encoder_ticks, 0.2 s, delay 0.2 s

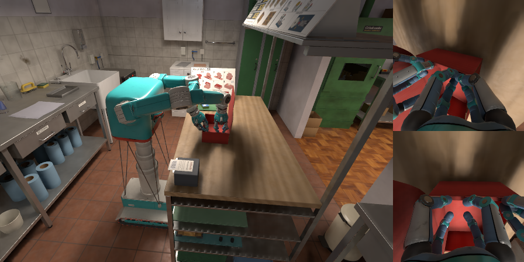R joints 112 37 -105 74 123 -69 -85, 544 -100 92, 3 9 -100, -70 72 4, 35, tips 0 -25 121, 19 0 120, 0 23 122, -23 0 122. L joints 105 5 -77 79 -112 93 -39, 454 -111 90, 51 8 -85, -58 -70 -41, 0, tips 0 0 121, 9 0 123, 0 -7 125, -8 0 125. Torso joints 374. Base. Camera 479 -1111 688, -7 85 -52, 100 10 3
3325,2468,854,2885,3443,1258,1085,35,0,-25,121,19,0,120,0,23,122,-23,0,122,3241,2104,1175,2947,776,3104,1602,0,0,0,121,9,0,123,0,-7,125,-8,0,125,374,0,0,2048

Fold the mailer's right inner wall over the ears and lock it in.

3309,2461,856,2875,3450,1260,1073,45,0,-31,125,33,0,125,0,28,124,-28,0,124,3237,2108,1173,2947,788,3105,1594,0,0,2,122,1,0,120,0,3,120,1,0,120,372,0,0,2048
